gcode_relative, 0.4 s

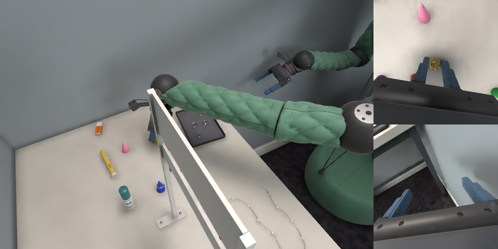R 638 58 740, 78 41 -48, 41 -91 -12, 110. L 998 537 834, 31 8 -95, 21 -98 -2, 29. Camera 690 1092 1506, 22 -67 -71, -97 -25 -5

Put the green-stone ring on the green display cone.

T2 G91 G1 X-13.6 Y-4.0 Z37.5 A0.6 B-1.4 C2.5 S29.1
